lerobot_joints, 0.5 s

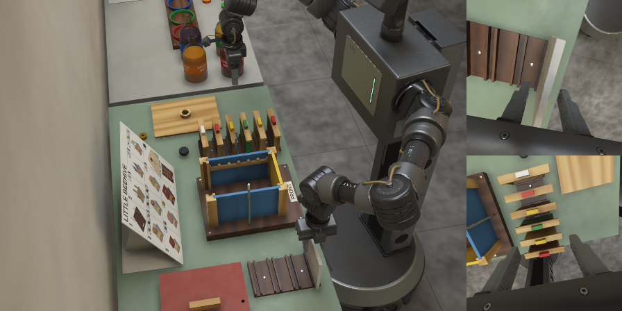R joints 130 39 -121 122 -71 24 -1, 449 -282 1089, 0 0 -100, -18 -98 0, 70. L joints 104 48 -125 122 -64 -5 60, 426 333 895, 0 0 -100, -99 17 0, 40. Torso joints 752. Base. Camera 958 1213 2382, -21 -65 -73, -94 35 -3
{"right_j1.pos": 130.4, "right_j2.pos": 39.3, "right_j3.pos": -120.8, "right_j4.pos": 122.4, "right_j5.pos": -70.9, "right_j6.pos": 23.6, "right_j7.pos": -1.1, "right_grip.pos": 63, "left_j1.pos": 103.9, "left_j2.pos": 47.8, "left_j3.pos": -125.3, "left_j4.pos": 121.8, "left_j5.pos": -63.9, "left_j6.pos": -4.6, "left_j7.pos": 60.1, "left_grip.pos": 37, "t1.pos": 751.9, "forward.pos": 0.0, "left.pos": 0.0, "turn_left.pos": 0.0}

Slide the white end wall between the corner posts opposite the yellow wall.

{"right_j1.pos": 130.6, "right_j2.pos": 39.2, "right_j3.pos": -120.8, "right_j4.pos": 122.3, "right_j5.pos": -71.0, "right_j6.pos": 23.8, "right_j7.pos": -1.2, "right_grip.pos": 63, "left_j1.pos": 100.8, "left_j2.pos": 48.6, "left_j3.pos": -122.0, "left_j4.pos": 121.0, "left_j5.pos": -65.8, "left_j6.pos": -5.7, "left_j7.pos": 59.2, "left_grip.pos": 0, "t1.pos": 750.5, "forward.pos": 0.0, "left.pos": 0.0, "turn_left.pos": 0.0}
